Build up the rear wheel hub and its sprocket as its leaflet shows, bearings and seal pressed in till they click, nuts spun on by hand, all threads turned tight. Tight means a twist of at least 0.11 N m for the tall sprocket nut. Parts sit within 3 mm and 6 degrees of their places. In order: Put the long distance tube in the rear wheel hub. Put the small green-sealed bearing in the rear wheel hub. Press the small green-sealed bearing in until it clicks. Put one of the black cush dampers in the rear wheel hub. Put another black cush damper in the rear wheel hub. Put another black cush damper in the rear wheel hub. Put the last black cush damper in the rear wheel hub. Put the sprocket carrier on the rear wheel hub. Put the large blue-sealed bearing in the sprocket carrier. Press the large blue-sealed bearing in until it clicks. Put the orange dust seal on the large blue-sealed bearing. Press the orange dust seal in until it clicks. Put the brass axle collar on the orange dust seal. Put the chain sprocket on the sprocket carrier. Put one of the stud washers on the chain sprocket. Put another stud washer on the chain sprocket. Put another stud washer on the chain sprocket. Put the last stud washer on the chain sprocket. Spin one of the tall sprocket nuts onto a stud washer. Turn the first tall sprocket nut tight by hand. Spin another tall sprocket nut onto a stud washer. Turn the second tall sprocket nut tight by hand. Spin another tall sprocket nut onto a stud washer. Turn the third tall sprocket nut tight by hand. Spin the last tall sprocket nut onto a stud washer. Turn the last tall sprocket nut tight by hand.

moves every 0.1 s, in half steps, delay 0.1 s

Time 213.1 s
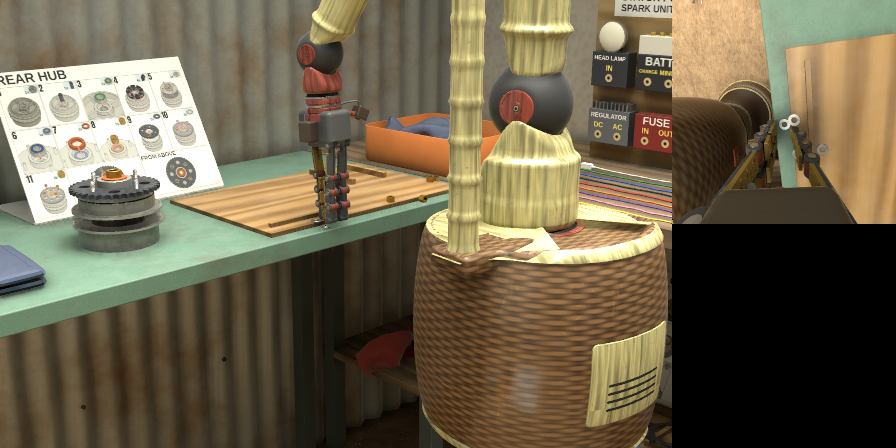C516 R490612657504600494438507578023e539459628

R492498488
R489498488
R486498486
R483498483
R478498479
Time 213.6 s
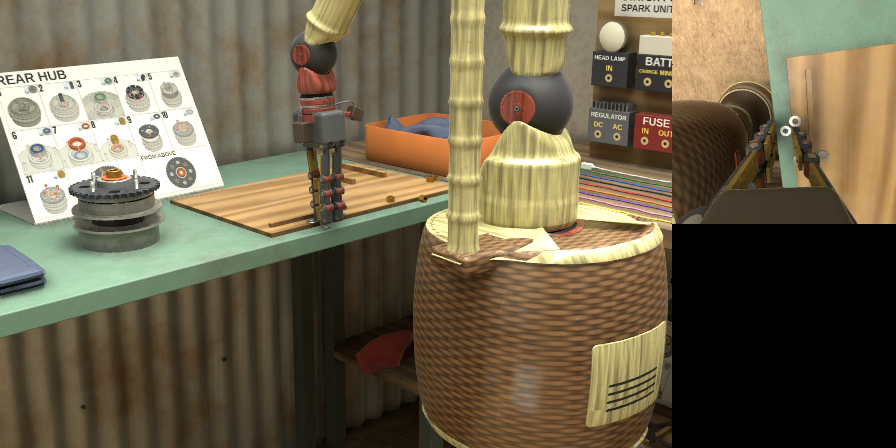C516 R487612655505600494439508579024e538459627

R477498478
R475498477
R474498478
R472498477
R474498475
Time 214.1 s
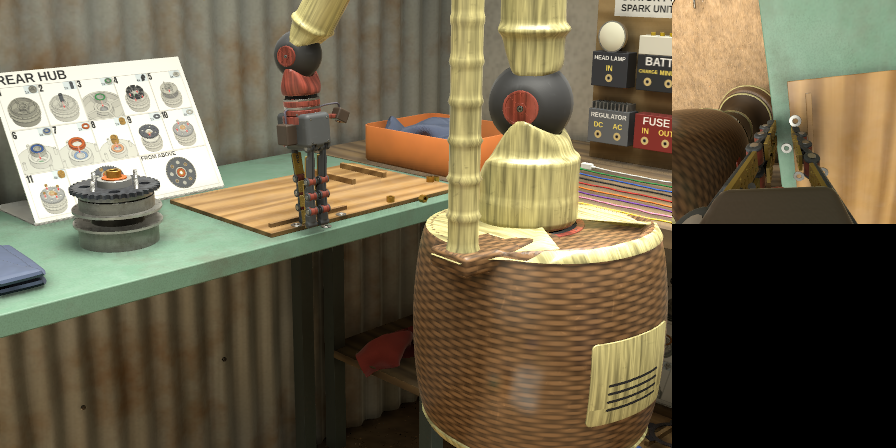C516 R479612649505600494439508578023e534460626

R475498477
R477498478
R480498481
R483498483
R487498487
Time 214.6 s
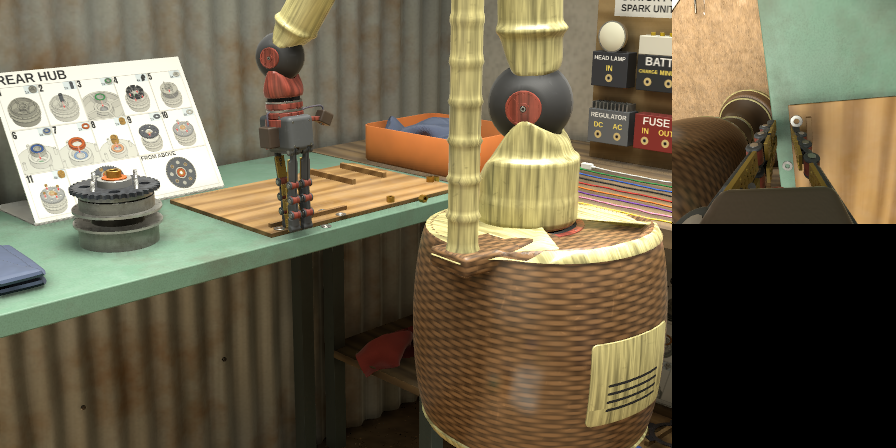C516 R473612643505600494438508578023e530461624

R489498491
hold
R500498497
hold
hold
